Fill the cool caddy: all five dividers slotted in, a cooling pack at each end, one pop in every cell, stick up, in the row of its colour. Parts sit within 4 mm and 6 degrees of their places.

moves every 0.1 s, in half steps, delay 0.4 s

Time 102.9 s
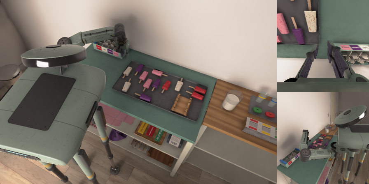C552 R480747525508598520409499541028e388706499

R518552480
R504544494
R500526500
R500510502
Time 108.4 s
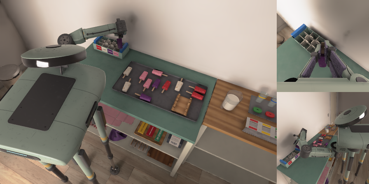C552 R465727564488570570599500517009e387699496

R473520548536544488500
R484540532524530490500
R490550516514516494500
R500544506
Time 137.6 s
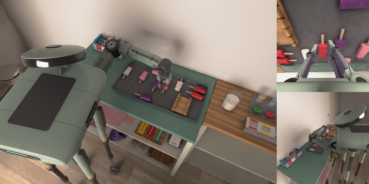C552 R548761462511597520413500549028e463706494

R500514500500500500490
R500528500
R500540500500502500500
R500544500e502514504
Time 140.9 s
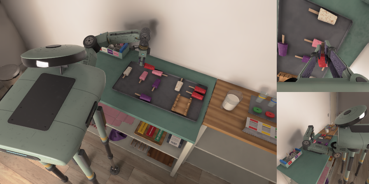C552 R505745509488599502520500598009e424705505

R425466587520558524500e448476487
R423464589524558522500e434476483
R425466589528558520500e422480479
R423464591530558518500e410496481
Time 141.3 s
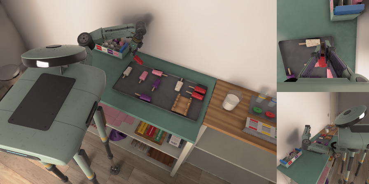C552 R488738527475595519561500579009e416699503

R423464591532556516500e400508479
R425464589534554512500e390514469
R423462591536554508500e381512455
R423460593540554506500e377520444
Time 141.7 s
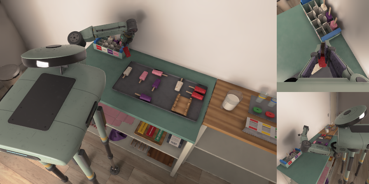C552 R474732544474586544586500551009e405696500

R423460595542552503500e381542445
R421466595542550499500e387572449
R421476595542548495500e397598453
R423490591542546491500e411614455
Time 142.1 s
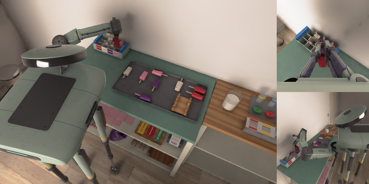C552 R455722566494567574600500509009e376699490

R431520581538540488500e432614461
R445548563530534488500e456606471
R468560540518522492500e476586484
R484560520508510496500e488564492
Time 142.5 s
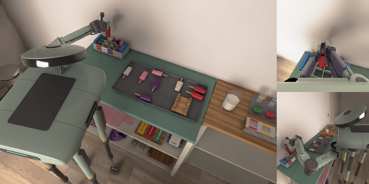C552 R440717584520545587598500478009e359711482

R498544506e494536496
R502532502500500498500
hold
hold
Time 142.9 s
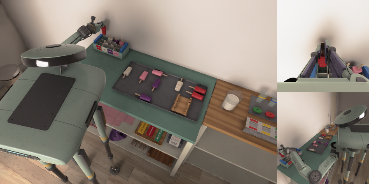C552 R430728595540527588591500458009e348735476

hold
R502510498
R502524498
R502540500
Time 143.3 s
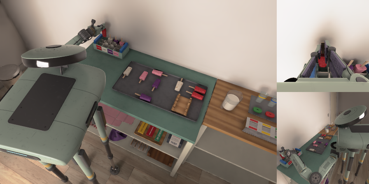C552 R430732596540526588591500458009e348738475

R502550500502502500500
R502558500
R500558500500500500500
R500548500
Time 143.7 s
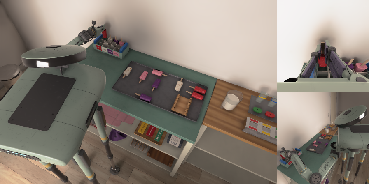C552 R430737595540527588591500458009e348741475

R500536500
R500524500
R500514500
hold
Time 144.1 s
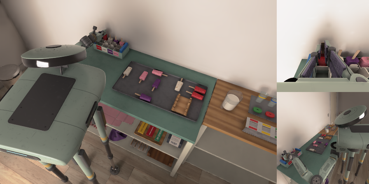C552 R431748595541526587591500458009e348750474

hold
hold
R500500500500500500512
hold
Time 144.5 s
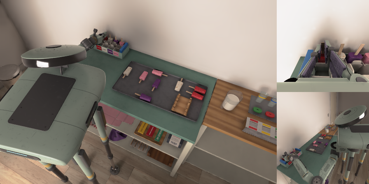C552 R431752595541526587591500458009e348752474

hold
hold
hold
hold
hold
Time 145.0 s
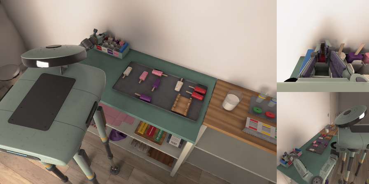C552 R431752595541526587591500458015e348752474

hold
R494490490
R492478476500500500507
R499466454496496502500
R517464436490492504500
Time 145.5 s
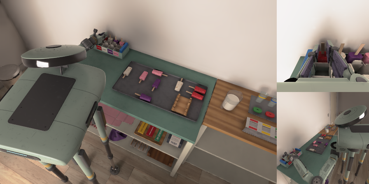C552 R431752595541526587591500458021e348752474

R551478429484484506500
R583494425478476508500
R601502423476474510500
R605504419474472508500
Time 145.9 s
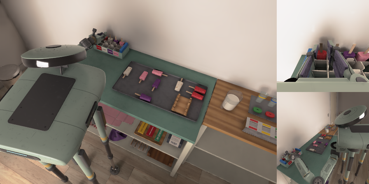C552 R430747588539528588591500459028e346750471

R601504421472472506500
R603506421472472506500
R605504421472472504500
R605504421472472502500e635436570
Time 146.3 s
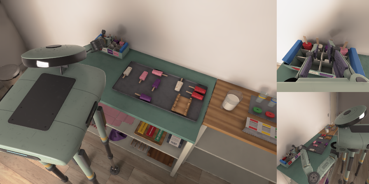C552 R450746570520546587597500477028e356740485

R605504419472474502500e637402548
R601504419472474502500e634386524
R603504417472472498500e636396510
R605504419472472496500e636438506
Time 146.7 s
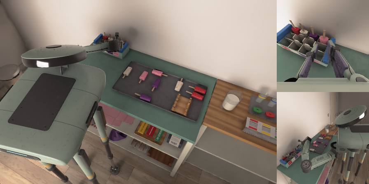C552 R469747556504561579600499495028e374731499

R603502421472474494500e632474504
R601504421472474494500e624476492
R601504421472474492500e618484485
R603504419474474490500e616500483
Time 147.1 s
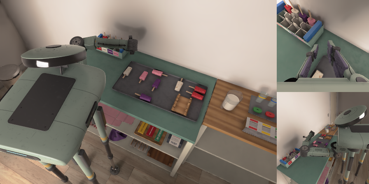C552 R494748536489577563598500518028e411707506

R605506419474474490500e610512479
R601506421476474488500e600496469
R601504421476474486500e592494463
R603502421476474484500e590508463
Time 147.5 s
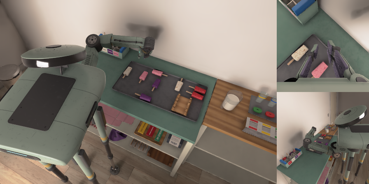C552 R516748519483589543593500537028e437705503

R605504421476474484500e588520461
R605504421478474484500e583520457
R605502421480474482500
R605502421482474480500
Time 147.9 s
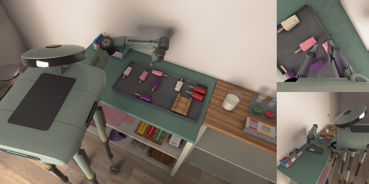C552 R535749504484595526585500553028e453704498

R603504423482474478500
R603504423482474478500e557516449
R607504423482474476500e559508443
R605504425486474476500
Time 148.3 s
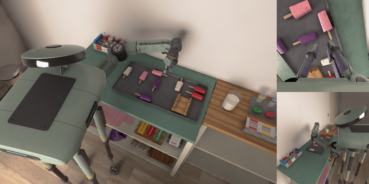C552 R558750487492599507573501569028e472709489

R595514431488476478500
R579526445490480480500
R552542467494486486500
R524550488498494492500
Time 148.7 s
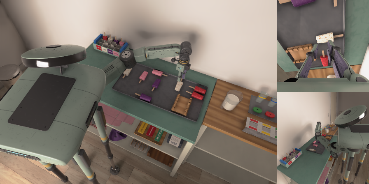C552 R580751470507600494558501581028e487712476

R506540500
R500526502
hold
R500504502
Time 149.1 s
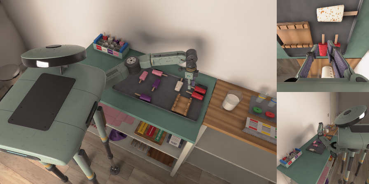C552 R594757460518598489547501588028e494717467

hold
hold
hold
hold
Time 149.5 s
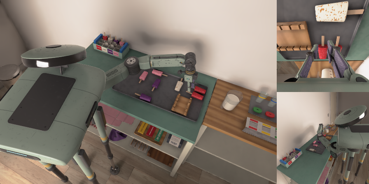C552 R594762460520597490547500588028e494721470

R500512500500500500490
R500526500
R500540502
R500544502
R500536500
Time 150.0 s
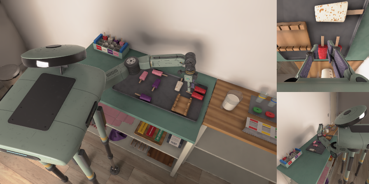C552 R594763460520597490547500588027e494721470

R500522498
hold
hold
R500500502500500500489
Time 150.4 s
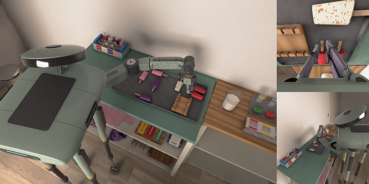C552 R594771460520597489547500588018e493726472

hold
hold
hold
hold
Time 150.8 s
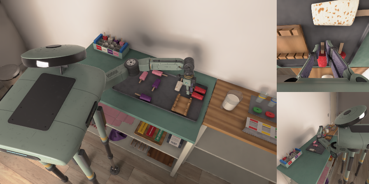C552 R594773460520597490547500588017e493727473

hold
R500486500500500500497
R494470504500502502500
R474450518502506506500
R450438535506512510500
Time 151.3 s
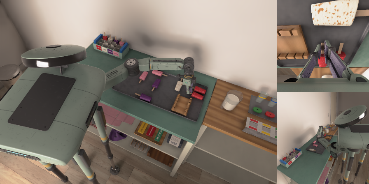C552 R594773460520597489547500588009e493727473

R425442555510520516500e466460532
R407452569514524520500e455460541
R399464575516526520500e447466549
R397470577516526520500e443472549
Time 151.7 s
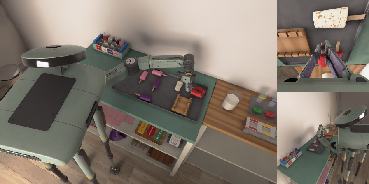C552 R591765463517598490550500587009e492724473

R397472577518526522500e443472543
R395472577520526522500e437472543
R395474577520526520500e431472543
R397476577520526518500e427474541
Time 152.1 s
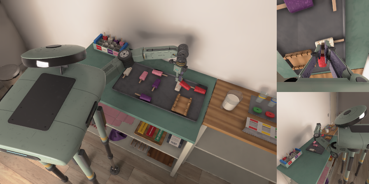C552 R571756477503600499564499577009e483716481

R395474579522526518500e422470537
R397472577522526516500e416468533
R397472579522526516500e410468529
R397472581522526514500e404468525
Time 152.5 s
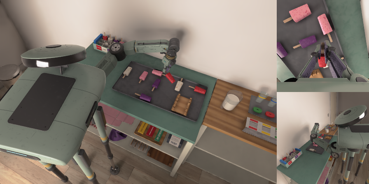C552 R549750493490599514578499563009e470710491

R399474575524526512500e402474521
R397474577524526512500e392472515
R399472577524526510500e390472507
R399472577526524508500e384478501
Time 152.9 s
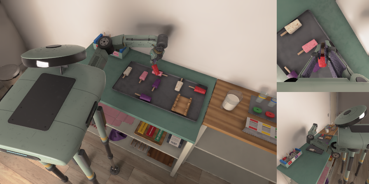C552 R525743512484593534589499545009e446702500

R399472577526524506500e380484495
R401472575524526506500e376490488
R401472577526526506500
R401474575526526504500e374534486
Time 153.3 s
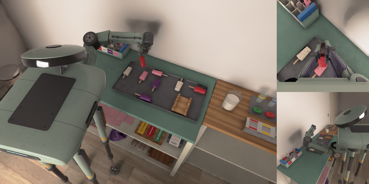C552 R506738526485585551596499529009e428698502

R401472577526524502500e370550480
R399472579526524500500e368544464
R401470577526526500500
R401470575526526498500
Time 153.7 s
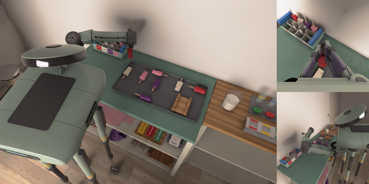C552 R484732542493572569600500510009e402696499

R403474573526526496500
R403476575526526494500e399566435
R399480575526526494500
R399488575526526492500
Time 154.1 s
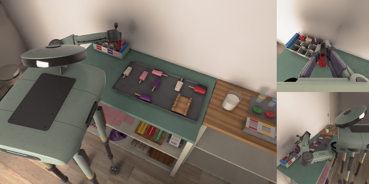C552 R463726559508558581600500490009e374705492

R407506571524524492500e441574441
R417524563522522492500e459562451
R441540543516516494500e472556466
R468550524508508496500e484548480
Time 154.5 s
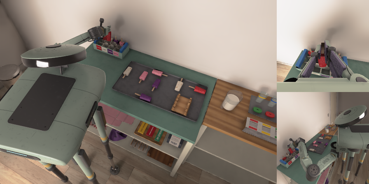C552 R442721574526541587596500471009e353719479

R492540508
R500526502500500498500
R502510500
hold
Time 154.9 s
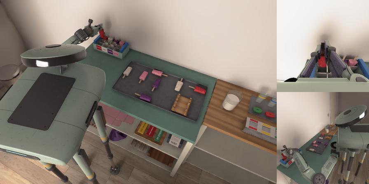C552 R426727586540528587591500459009e343734469

hold
R502510500
R502522500
R502540500
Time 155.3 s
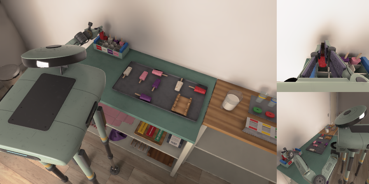C552 R426732587540527588591500458009e342739468

R502552498
R500558498
R500556500
R500550500
R500538500
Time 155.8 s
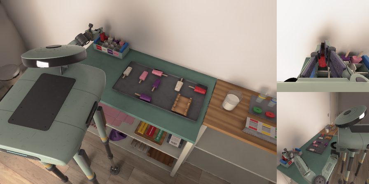C552 R426738586540527587591500458009e343744467

R498524500
R500512500
R500506500
hold
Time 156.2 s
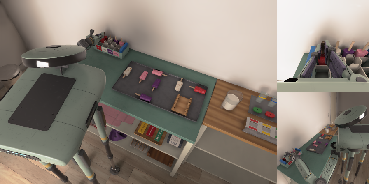C552 R426748586540527588591500458009e343751466

hold
R500500500
R500500500500502500512
hold
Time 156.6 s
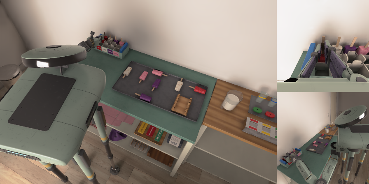C552 R426752586540527588591500458009e343753466

hold
hold
hold
hold
R496492490
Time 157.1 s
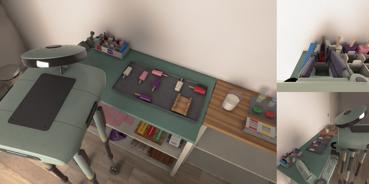C552 R426752586541527587591500457013e343753466

R492482478500498500507
R498468460496498502500
R513464448490496504500
R547476441482490508500e508460522
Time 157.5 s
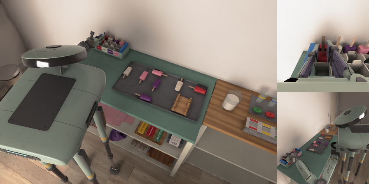C552 R426752586541527587591500457021e343753466

R579496439474486512500
R599504439470484512500
R605506437468480512500
R607506437468478510500
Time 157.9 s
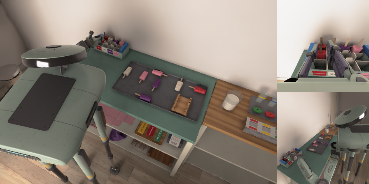C552 R426746579539530587591500459028e340748462

R607506439468478508500
R607506439468476508500
R605506439470472506500
R605506437470470504500
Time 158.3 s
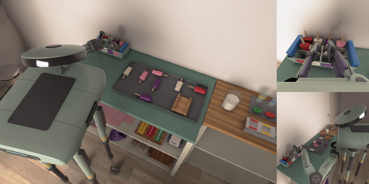C552 R445746566526550583596500470028e349736478

R605506437470468502500e643436550
R607506437472466500500e648432534
R605504437474464500500e644452522
R605506437474462496500e642458508
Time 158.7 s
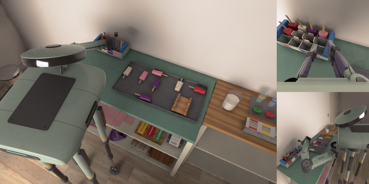C552 R468747553509569572599499489028e374722497

R603504439476460494500e634474500
R605502437478460492500e632490494
R607506435480458492500e628484482
R605506439484456492500e620486471
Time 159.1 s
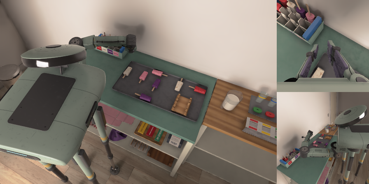C552 R493749537490584554598500517028e413708506

R605502439486456490500e618500467
R605504437488454490500
R607504437490452490500
R605504439492452490500
